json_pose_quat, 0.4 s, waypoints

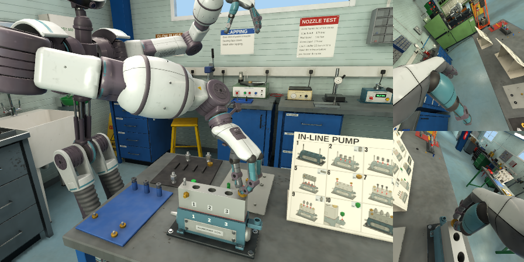R 774 -251 196, 0 -1 -100, 82 -58 0, 6, tips 21 45 153, 34 71 155, 9 71 154. L 635 370 638, -1 0 -100, -96 -27 1, 119, tips 21 14 152, 30 -130 154, 6 -130 154. Base. Camera 873 -817 540, -36 88 -32, 93 37 -3
{"right": {"position": [0.774, -0.251, 0.196], "rotation": [0.005, 0.888, 0.460, -0.005], "gripper": 0.006, "thumb": [0.021, 0.045, 0.153], "index": [0.034, 0.071, 0.155], "middle": [0.009, 0.071, 0.154]}, "left": {"position": [0.635, 0.370, 0.638], "rotation": [0.003, 0.798, -0.603, -0.003], "gripper": 0.119, "thumb": [0.021, 0.014, 0.152], "index": [0.030, -0.130, 0.154], "middle": [0.006, -0.130, 0.154]}, "base": [0.000, 0.000, 0.000]}

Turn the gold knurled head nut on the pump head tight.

{"right": {"position": [0.774, -0.252, 0.196], "rotation": [0.002, 0.665, 0.746, -0.001], "thumb": [0.022, 0.045, 0.154]}, "left": {"rotation": [0.002, 0.798, -0.603, -0.003]}}
